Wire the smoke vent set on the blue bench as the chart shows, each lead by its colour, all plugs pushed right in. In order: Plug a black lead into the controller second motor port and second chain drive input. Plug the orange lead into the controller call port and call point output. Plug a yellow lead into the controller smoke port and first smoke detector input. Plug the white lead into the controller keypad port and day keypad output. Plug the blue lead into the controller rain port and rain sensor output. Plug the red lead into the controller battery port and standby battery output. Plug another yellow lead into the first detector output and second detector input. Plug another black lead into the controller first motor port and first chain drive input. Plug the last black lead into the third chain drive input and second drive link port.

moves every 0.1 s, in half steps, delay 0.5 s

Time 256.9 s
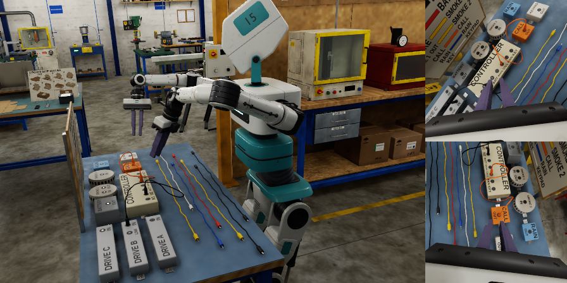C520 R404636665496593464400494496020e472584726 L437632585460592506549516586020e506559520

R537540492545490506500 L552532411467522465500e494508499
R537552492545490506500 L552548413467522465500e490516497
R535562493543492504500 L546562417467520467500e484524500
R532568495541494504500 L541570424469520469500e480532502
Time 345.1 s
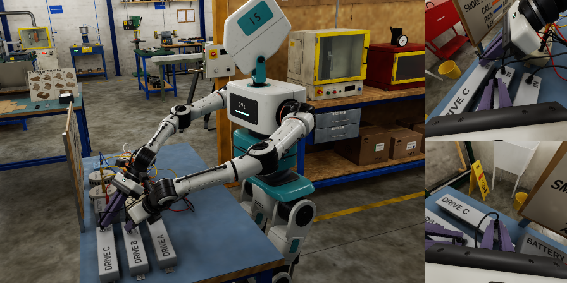C520 R399666515446569453434500575012e462603615 L423666509444570544563501578012e532605498

R502534504 L504534498
R502538504 L504538498
R502534502 L504536498
R502530502 L502528498
R500518502 L502518500
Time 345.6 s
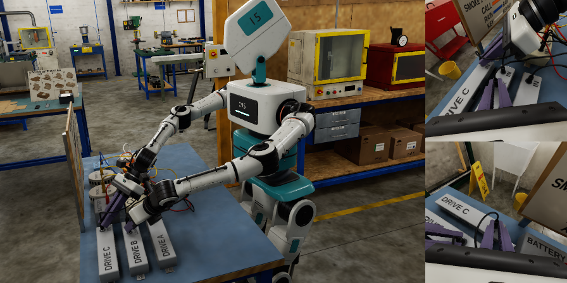C520 R399667515446569452434500575012e462604615 L423667509444569545563501578012e532606498

R500506502 L502506500
R500504502 L502504500
hold
hold
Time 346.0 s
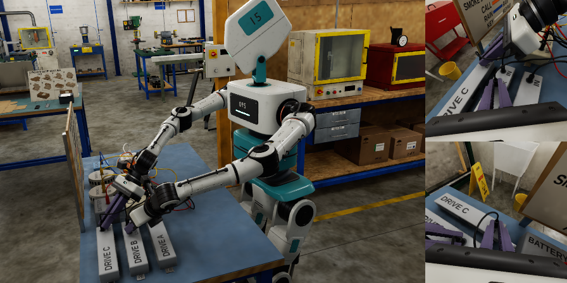C520 R399668515445568452434500575012e463605615 L423668509443569545563501578012e532607499

R500504502502500500510 L502504500500500498510
R500504502502500500508 L502504500500500498508
hold
hold
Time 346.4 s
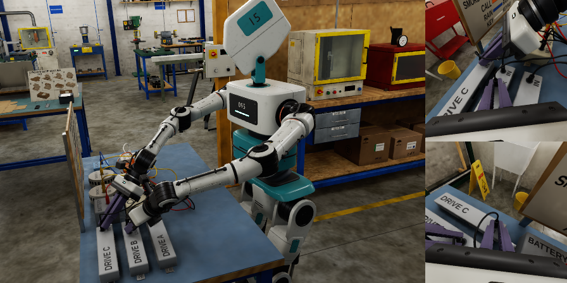C520 R399668515446570453434500575012e462604615 L423668509444570545563500578012e532606498

hold
hold
R504494502e494490503 L502494498
R509488505e485480513 L507488493
R517476514e471468529 L519476486
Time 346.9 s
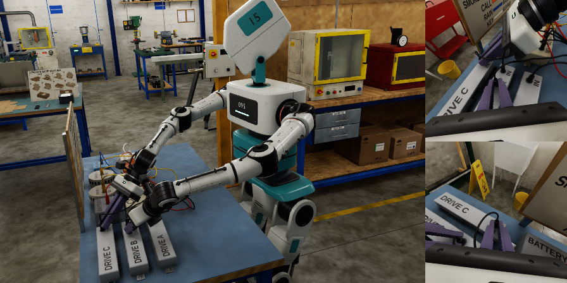C520 R399668515446570453434500575018e462604615 L423668509445570545563500578022e532606498

R529460525e460448542 L532460479e534474475
R539444532 L542444474e543462470
R546434538 L548434473
R548430538 L550430473
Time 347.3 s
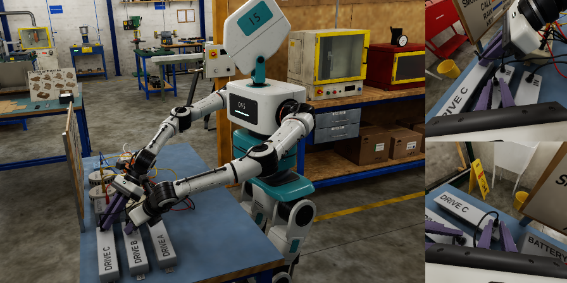C520 R399668515446570453434500575020e462604615 L423668509445571544563500578020e532606498

R548426536 L548426475
R545426534 L546426478
R541426530 L542426480
R535432525e500450524 L536432482e529466491
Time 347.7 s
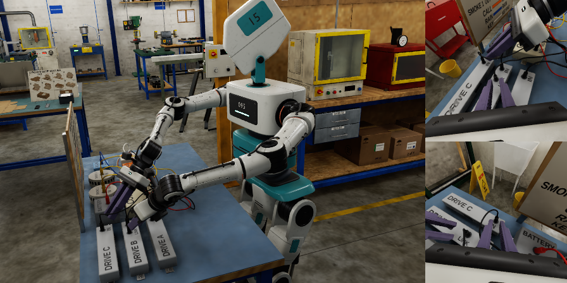C520 R405660520446570453434500575020e455593623 L429660505445571544563500578020e539600493

R526440520e504456518 L527442485
R517456512e503470512 L517456490
R509472507 L509472493
R504484504 L504486498
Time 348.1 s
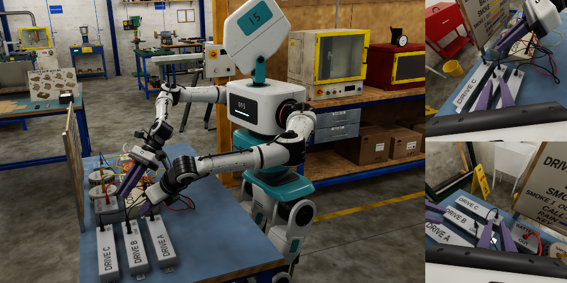C520 R415644528446570453434500575020e450581634 L440644499445571544562500578020e550593488

hold
L500500500
hold
hold
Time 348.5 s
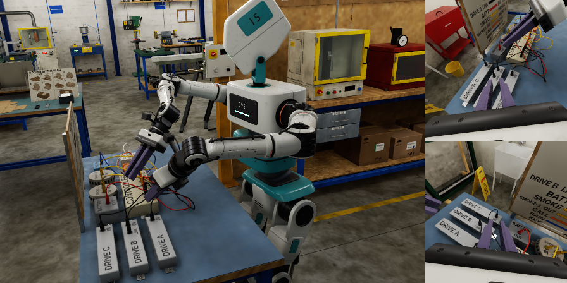C520 R422631533446570453434500575020e450572638 L447630495445571544563500578020e556587486

hold
hold
hold
hold
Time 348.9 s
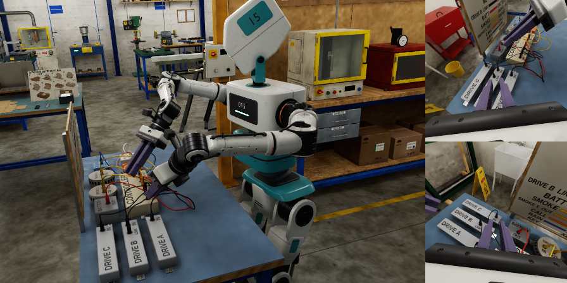C520 R422629533446570453434500575020e450571639 L447629495445571544563500578020e556587486

hold
hold
hold
hold
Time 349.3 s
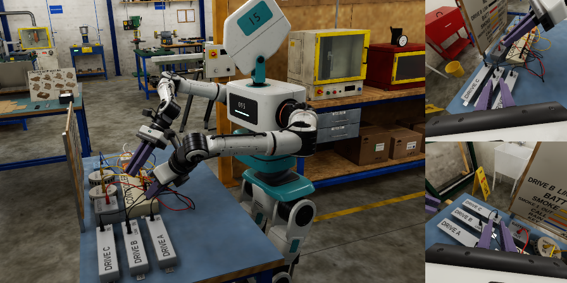C520 R422629533446570453434500575020e450571639 L447629495445571544563500578020e556587486

hold
hold
hold
hold
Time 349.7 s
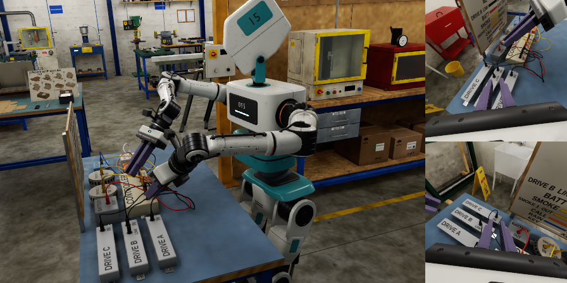C520 R422629533446570453434500575020e450571639 L447629495445571544563500578020e556587486

done
